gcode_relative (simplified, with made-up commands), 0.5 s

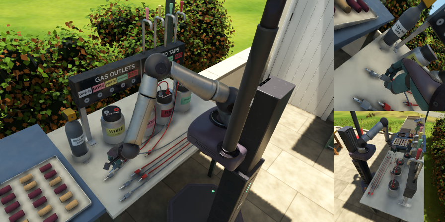R 346 419 94, 2 -8 -100, 100 4 2, 10, tips 14 34 124, 24 60 126, 6 58 125, -9 41 57, -21 40 52. Base. Camera -288 766 993, 53 -57 -62, -70 -71 5

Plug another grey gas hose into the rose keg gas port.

G91 G1 X29.2 Y-65.8 Z72.5 A-18.0 B-2.9 C8.5 S0.0
M100 (ring) -0.6 2.4 -1.1
